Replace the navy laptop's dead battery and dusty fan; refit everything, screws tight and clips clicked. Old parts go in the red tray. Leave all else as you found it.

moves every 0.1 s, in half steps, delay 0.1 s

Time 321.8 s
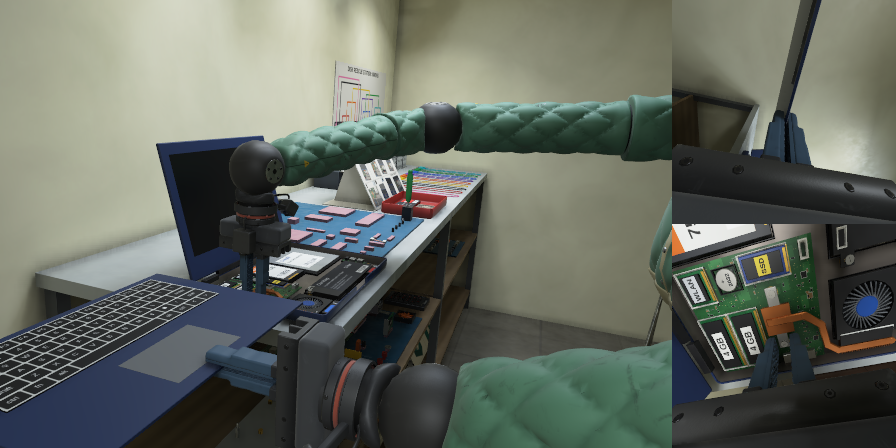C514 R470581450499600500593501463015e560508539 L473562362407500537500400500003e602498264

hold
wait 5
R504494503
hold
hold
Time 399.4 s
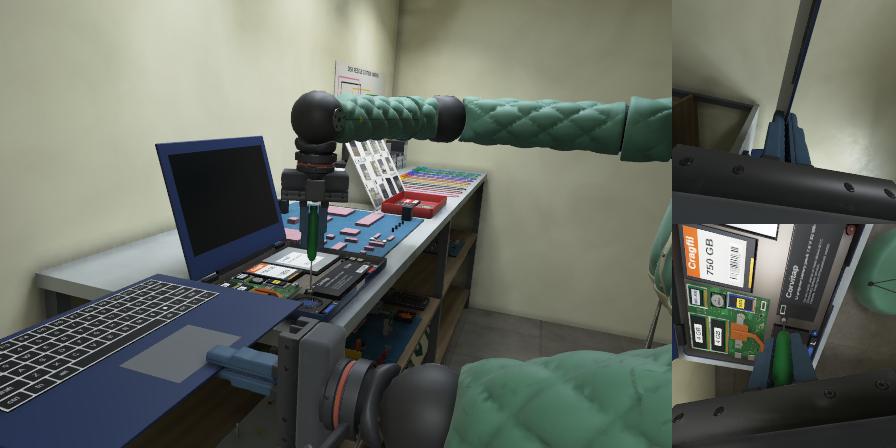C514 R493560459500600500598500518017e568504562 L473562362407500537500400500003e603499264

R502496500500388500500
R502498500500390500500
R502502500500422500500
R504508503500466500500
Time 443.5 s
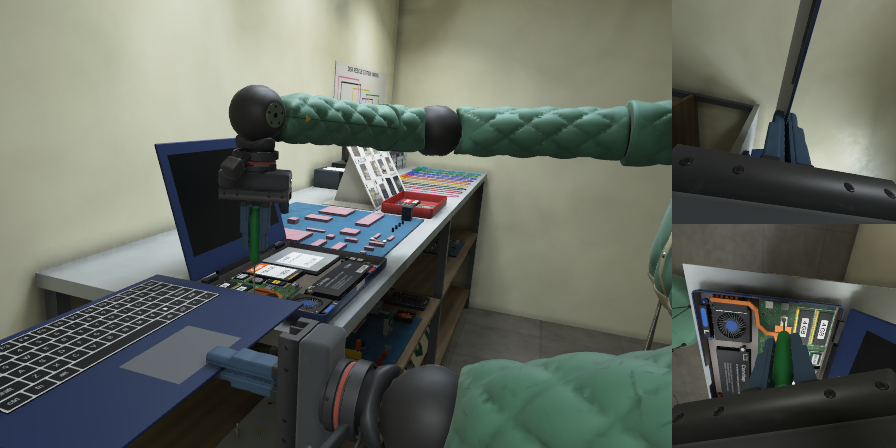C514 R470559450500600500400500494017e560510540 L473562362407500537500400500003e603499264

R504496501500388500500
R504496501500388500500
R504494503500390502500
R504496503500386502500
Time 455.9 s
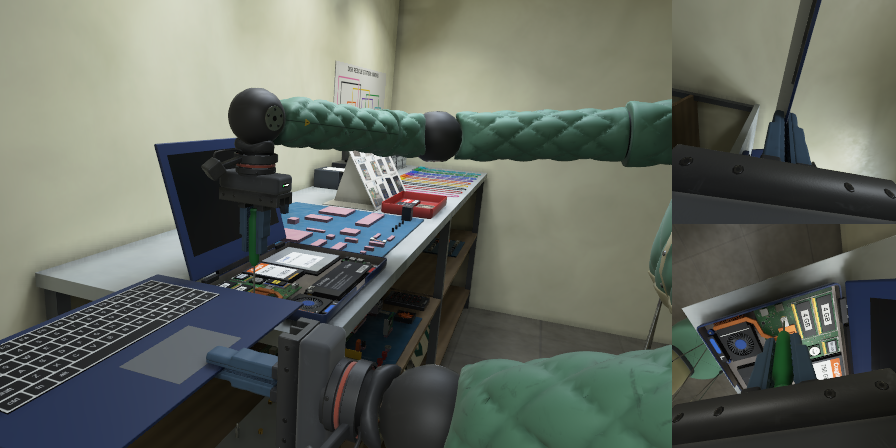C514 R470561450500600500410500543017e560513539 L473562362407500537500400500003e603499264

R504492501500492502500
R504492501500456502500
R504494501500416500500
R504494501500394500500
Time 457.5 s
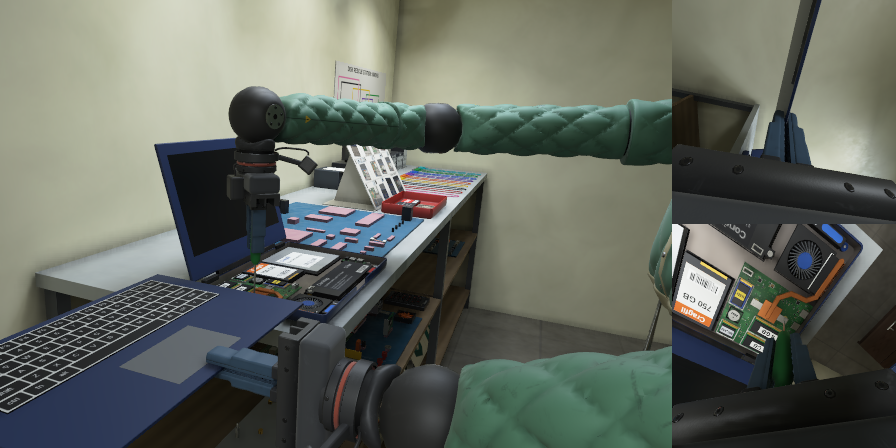C514 R470560450501600500540500408017e560508540 L473562362407500537500400500003e603499264

R502496500500388502500
R504496503500388500500
R504496503500388500500
R502496502500388500500
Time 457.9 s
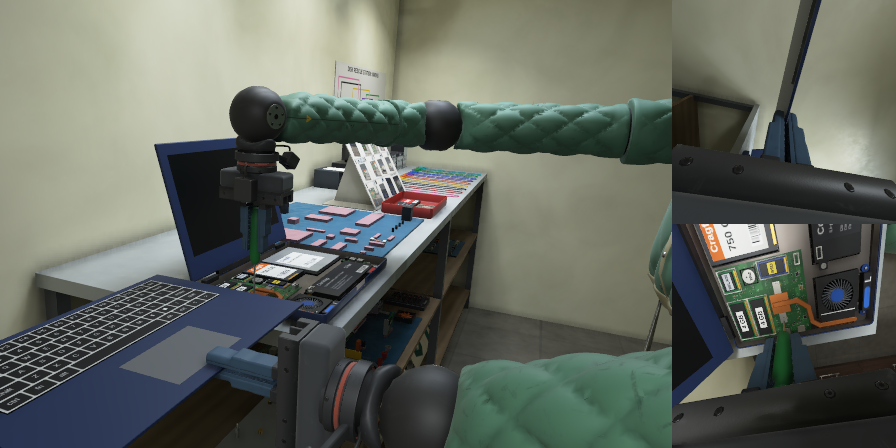C514 R470560450500600501597500475017e560507540 L473562362407500537500400500003e603499264

R502496502500388500500
R502496500500386500500
R502498500500388500500
R502496500500388500500
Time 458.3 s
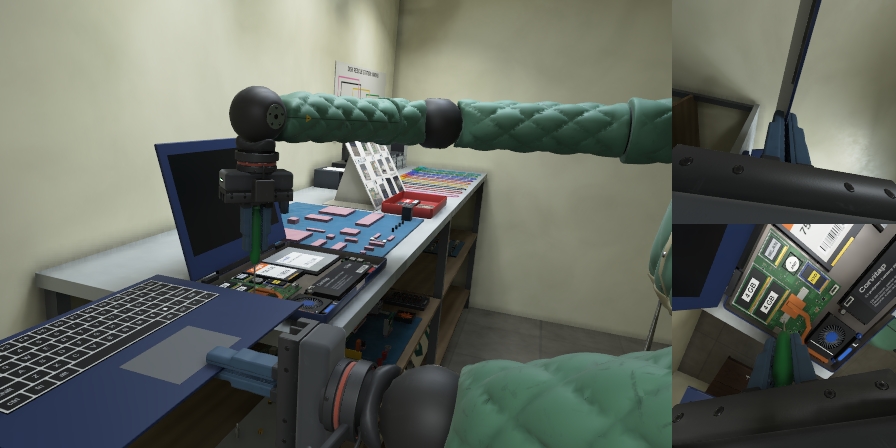C514 R470560450500600500585500552017e560506540 L473562362407500537500400500003e603499264

R502496500500388500500
R502496500500386500500
R502496500500388500500
R504496501500388500500
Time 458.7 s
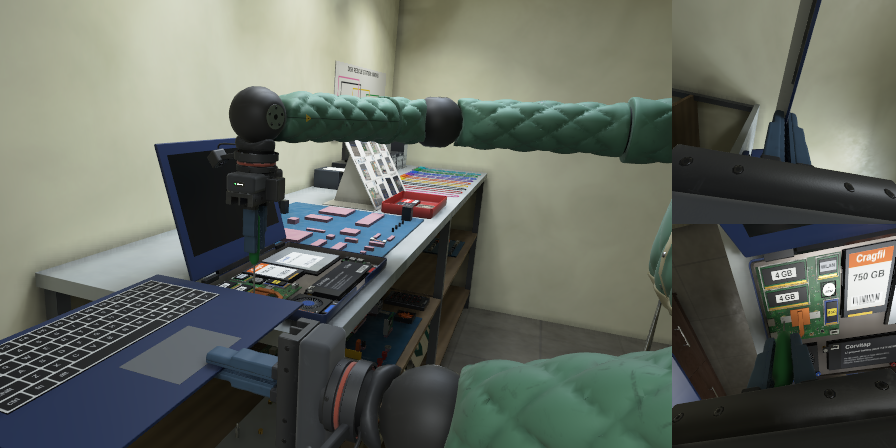C514 R470560450500600500521500598017e560505540 L473562362407500537500400500003e603499264

R504496501500390500500
R504498501500408500500e494514479
R502502500500450500500
R502506500500506500500
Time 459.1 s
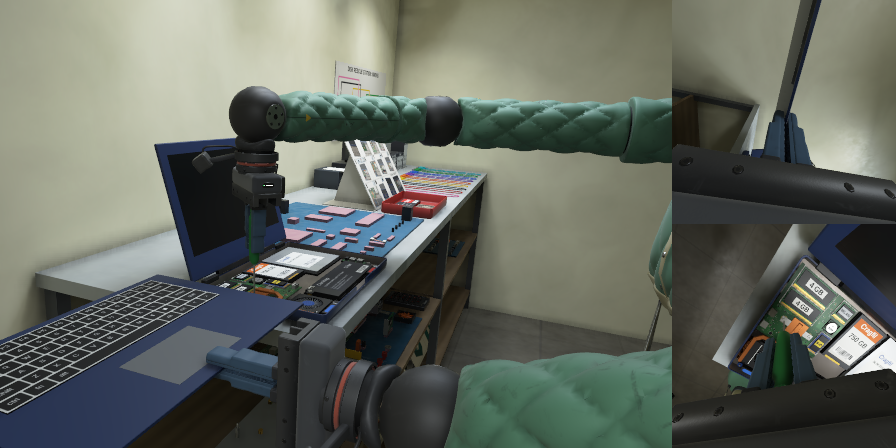C514 R470560450500600500448500585017e560505540 L473562362407500537500400500003e603499264

R502502502500562500500
R504502503500598502500
R504502503500610500500
R504502503500616500500
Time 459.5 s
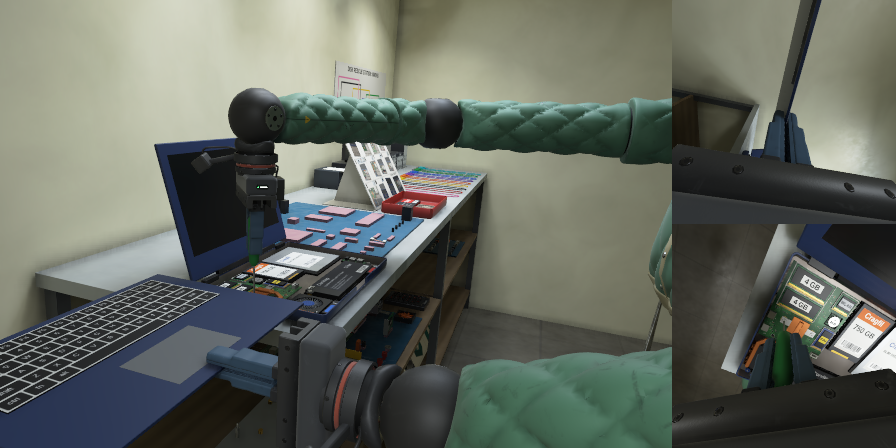C514 R469561450500600500476500597017e560506540 L473562362407500537500400500003e603499264

R504502501500614500500
R504502501500616500500
R504502501500616500500
R504502501500612500500
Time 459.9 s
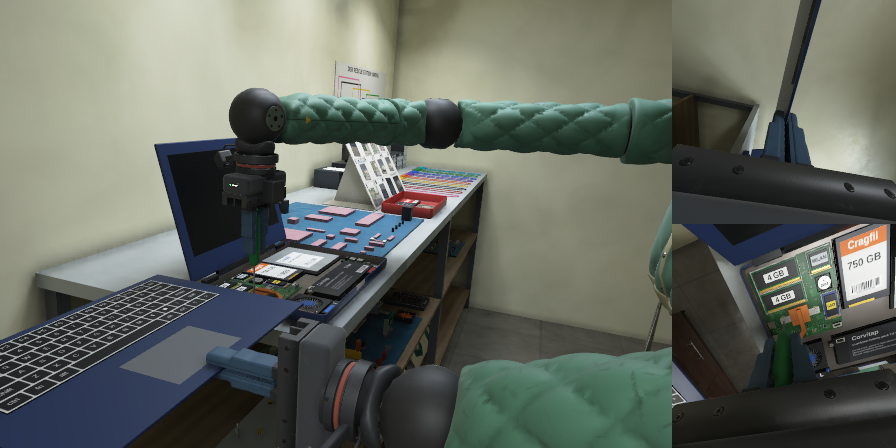C514 R470561450500600501555500584017e560506540 L473562362407500537500400500003e603500264

R506502501500616500500
R506502501500616500500
R506502501498614500500e496520485
R504502501498616500500
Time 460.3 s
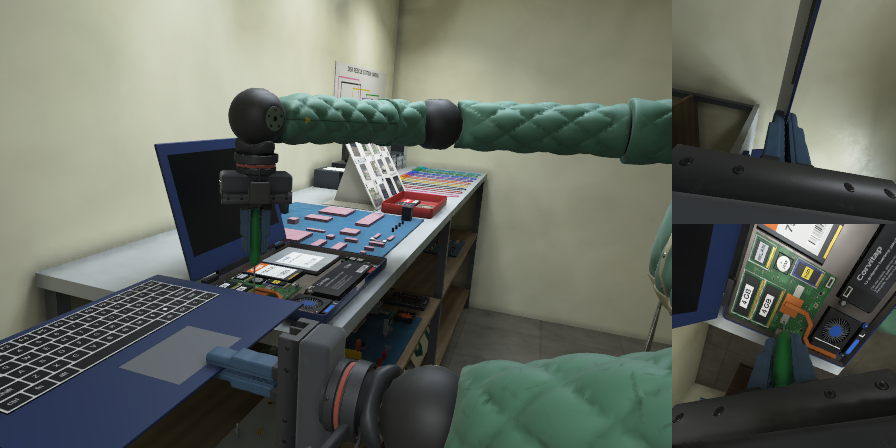C514 R470561450500600501596500529017e560506540 L473562362407500537500400500003e603500264

R504502499500616500500
R504502499500614500500
R504502499500614502500
R504502499498614502500
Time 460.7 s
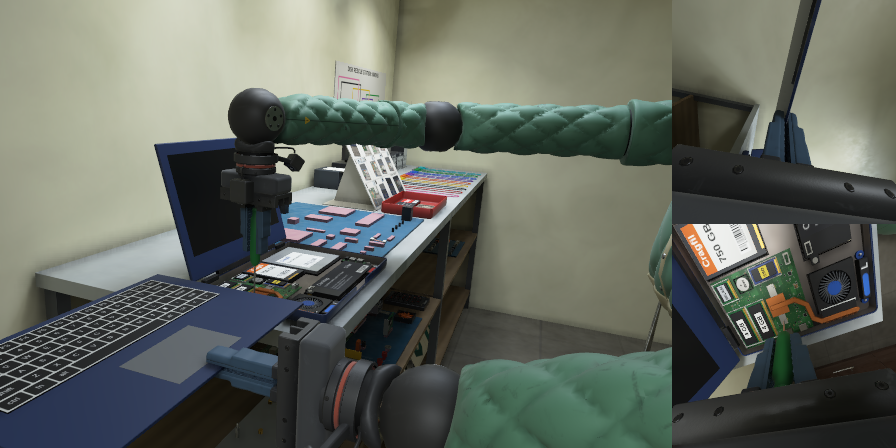C514 R470561450501600501582500442017e560508539 L473562362407500537500400500003e603500264

R504502499500614502500e495522481
R502502498498616500500
R502502498498616500500
R502502500498614502500
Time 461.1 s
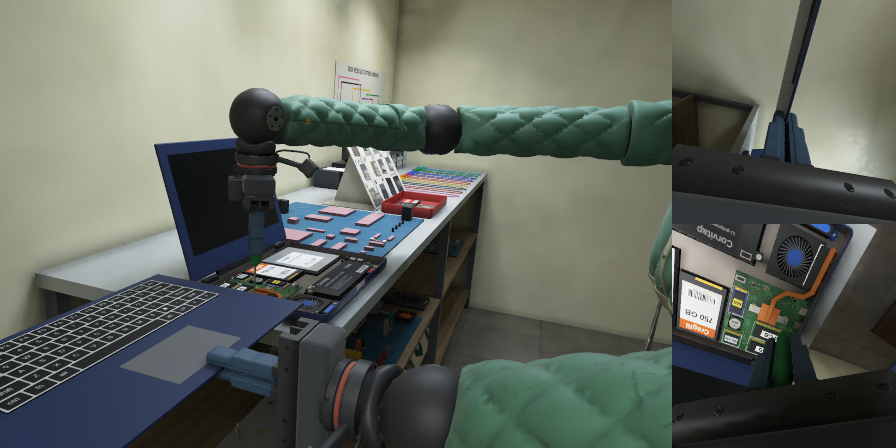C514 R470561450501600501514500401017e560510540 L473562362407500537500400500003e603500264

R502502498500614502500
R502502500500616502500
R502502500500616502500
R502502500500614502500
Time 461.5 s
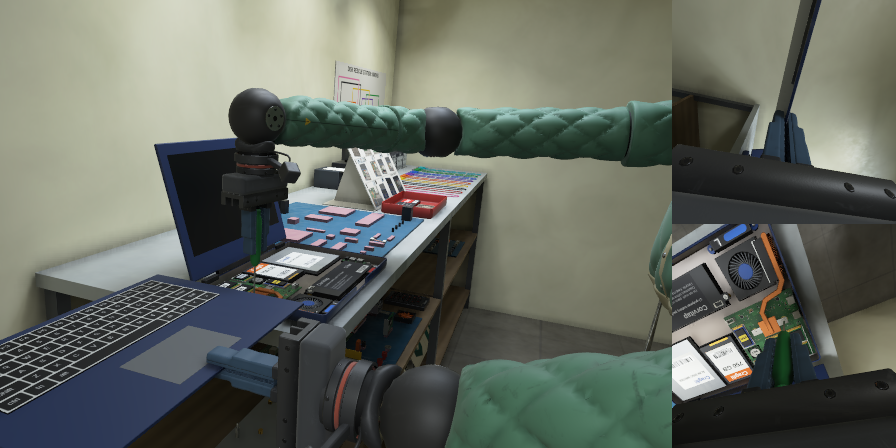C514 R470561450501600500438500421017e560511539 L473562362407500537500400500003e603500264

R502502500500616502500
R502502500500614502500
R502502500498614500500
R502502502498614500500
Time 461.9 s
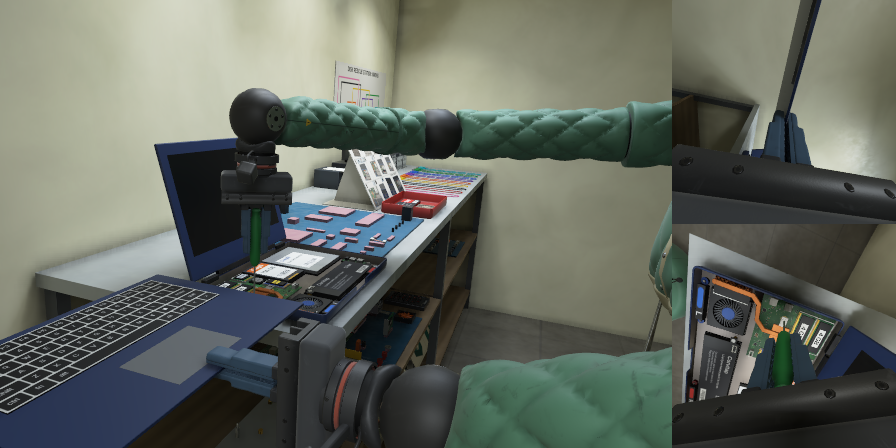C514 R470561449500600500402500479017e560512539 L473562362407500537500400500003e603500264

R502502500500578500500
R502502500500536502500
hold
hold
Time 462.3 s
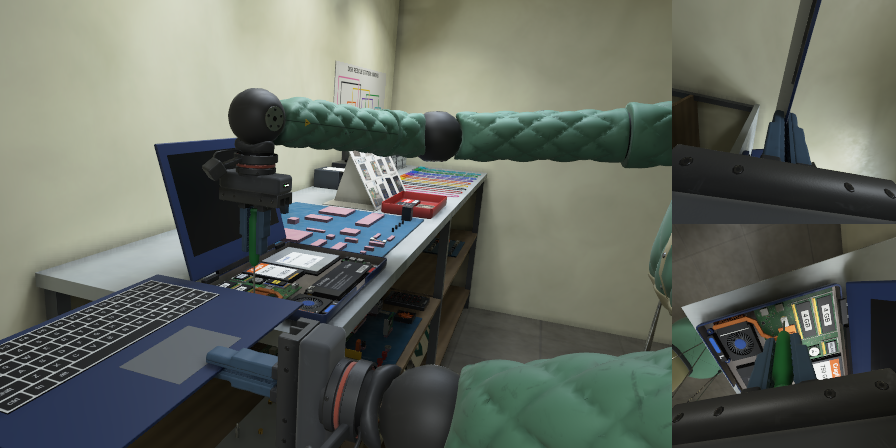C514 R470561450500600500410500543017e560513539 L473562362407500537500400500003e603500264

R502496500
R502492500500494500500
R504492501500456500500
R504494501500414502500
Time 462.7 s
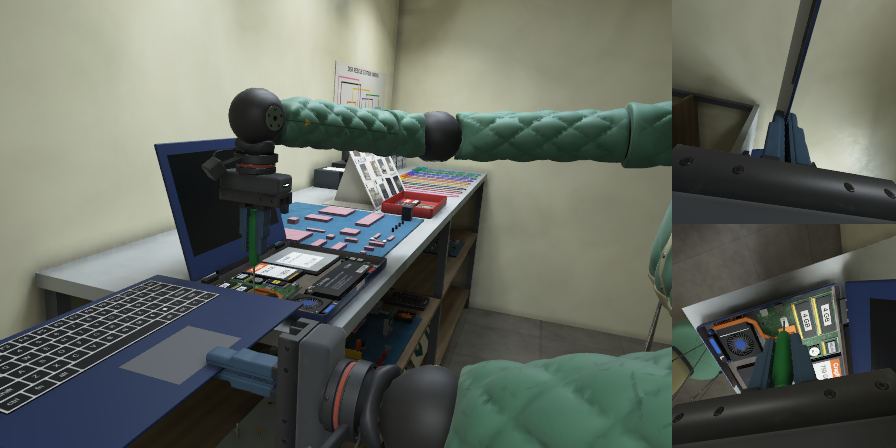C514 R469561450500600500409500542017e560513539 L473562362407500537500400500003e603500264

R504494501500394502500e495500483
R504494501500388500500
R504496501500388500500
R504496501500388500500
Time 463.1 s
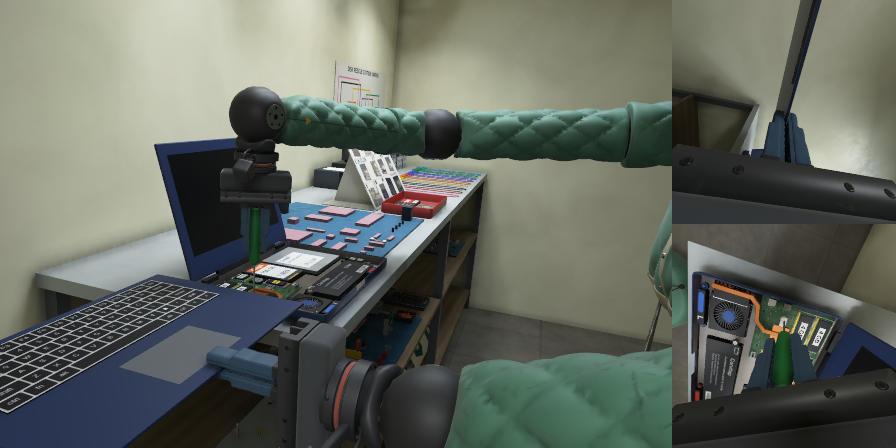C514 R470560449500600500401500484017e560512539 L473562362407500537500400500003e603500264

R504496501500388500500
R504496503500386500500
R504496503500388500500
R504496503500386502500
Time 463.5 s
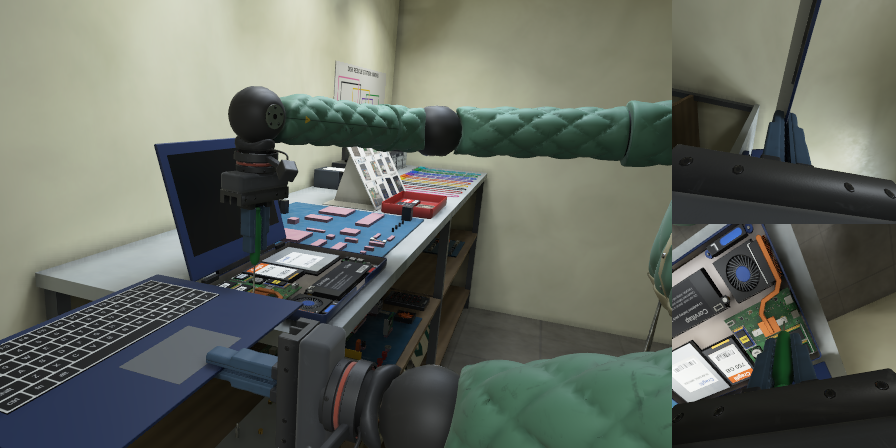C514 R470560449501600500451500413017e560510540 L473562362407500537500400500003e603500264

R504496501498386502500
R504496503500386500500
R504496503500386500500
R504496503500386500500
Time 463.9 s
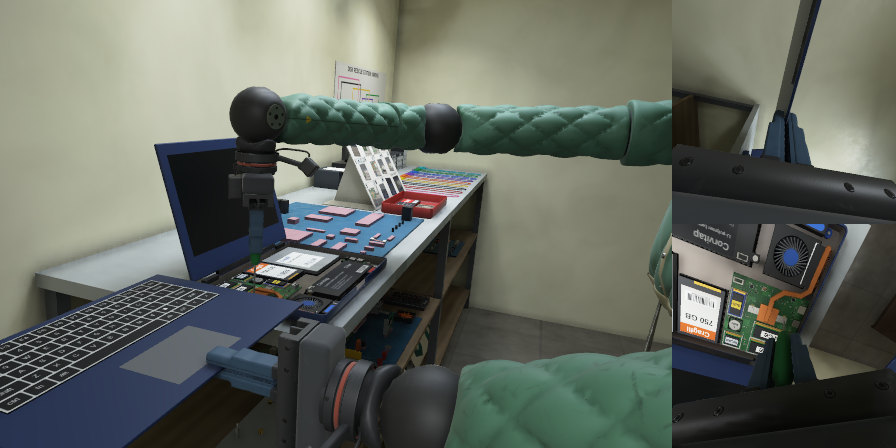C514 R470560450500600500530500405017e560509540 L473562362407500537500400500003e603500264

R502496502500388500500
R502496502500390500500
R502496500500386500500
R504498501500388500500
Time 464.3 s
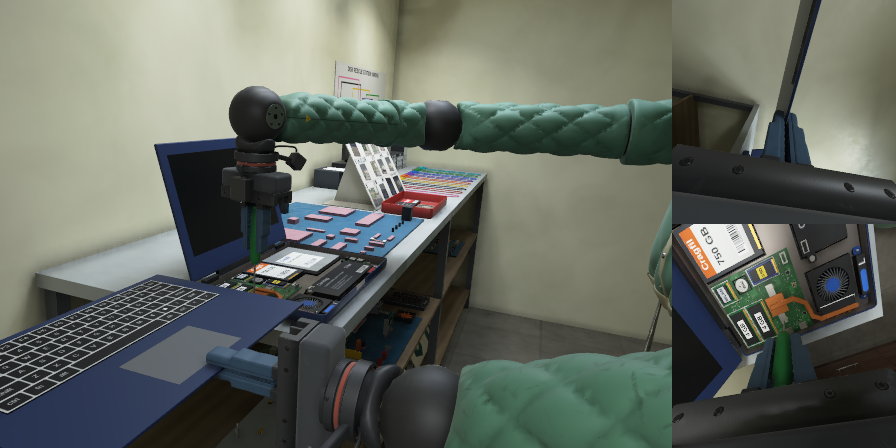C514 R470560450500600500590500456017e560507540 L473562362407500537500400500003e603500264

R502496500500386500500e496512479
R502496502500386500500
R502496502500386500500
R504500503500394500500
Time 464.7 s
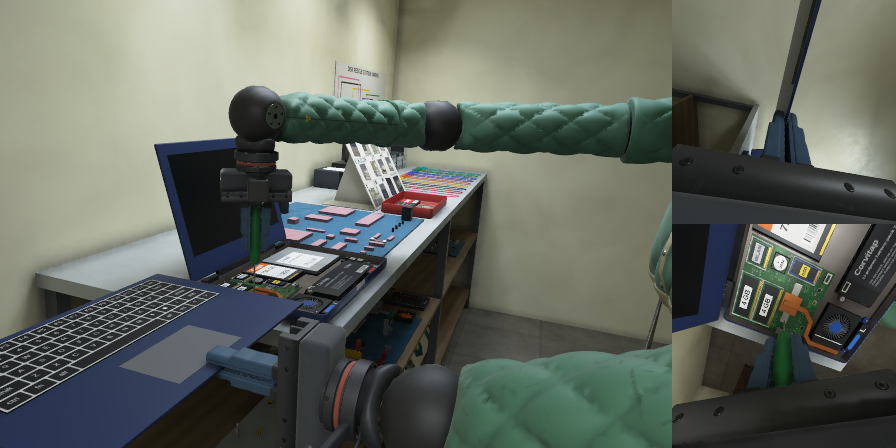C514 R470560450500600501594500534017e560507540 L473562362407500537500400500003e603499264

R504502501500434500500
R502508500500472500500
R502506500
hold
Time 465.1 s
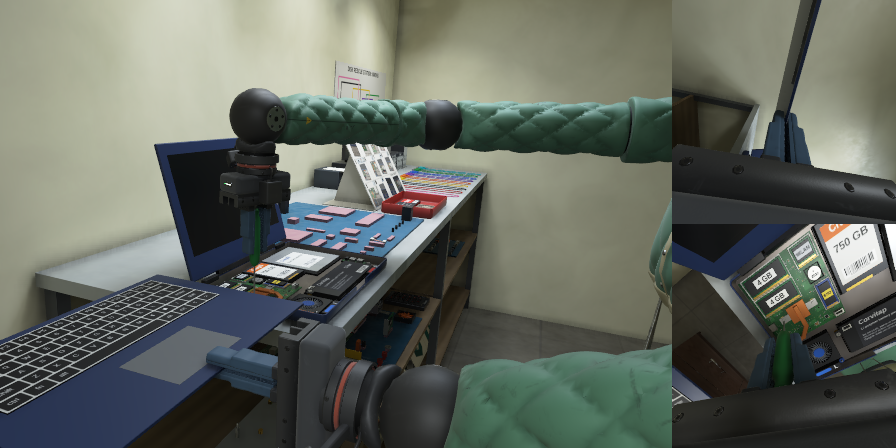C514 R470561450500600501565500576017e560507540 L473562362407500537500400500003e602499264

hold
R504506501498546500500
R504508501500590500500
R504508501500612500500
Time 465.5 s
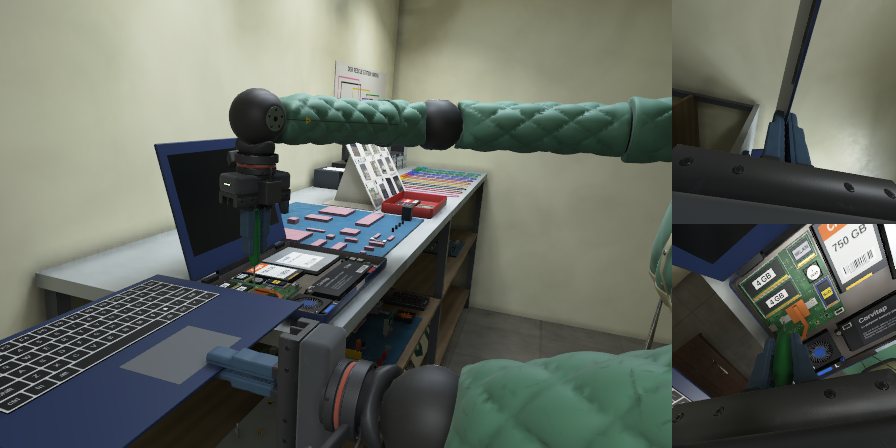C514 R470561450500600501573500568017e560507540 L473562362407500537500400500003e602499264

R504508501500616500500
R504508501498614500500
R504508501498614500500
R504508501500616500500
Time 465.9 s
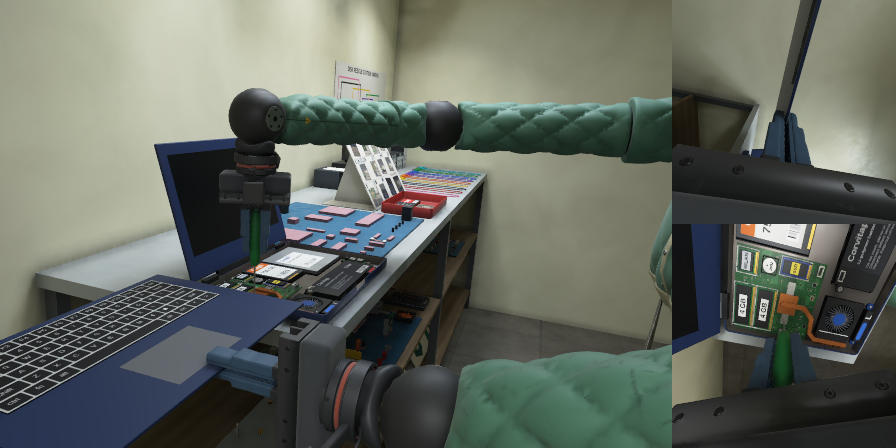C514 R470561450500600501600500496017e560508540 L473562362407500537500400500003e602499264

R504508499500616500500
R504508499500614500500
R504508499500616502500e498526486
R504508499500616502500
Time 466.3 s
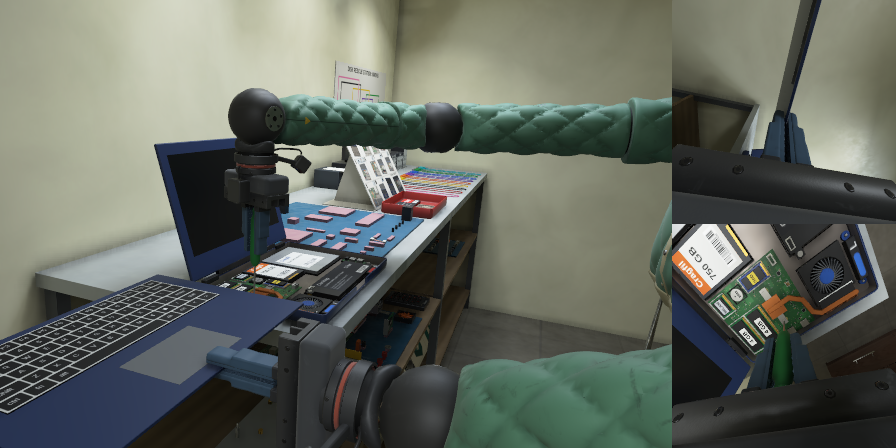C514 R470561450501600501566500425017e560508539 L473562362407500537500400500003e602499264

R502508498498614500500
R502508498498618500500
R502508498500614502500
R502508498500614502500
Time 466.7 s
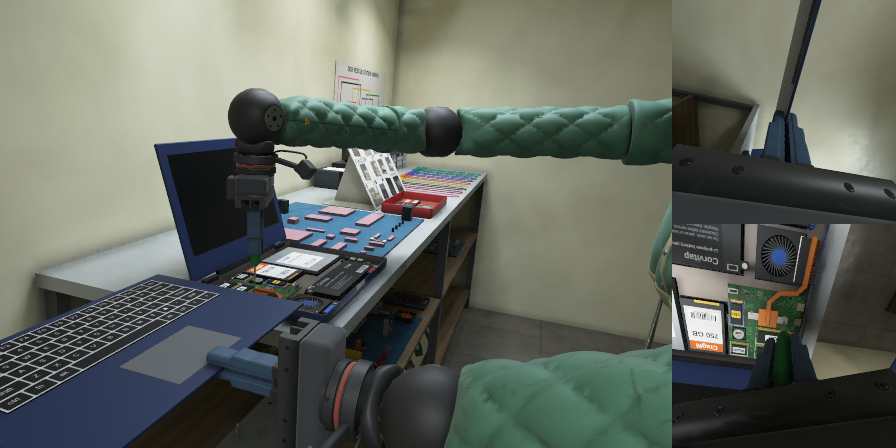C514 R470561450501600500490500400017e560511539 L473562362407500537500400500003e602499264

R502508500498598502500
R502508500498570502500
R502508500500548500500
R502508500500540500500
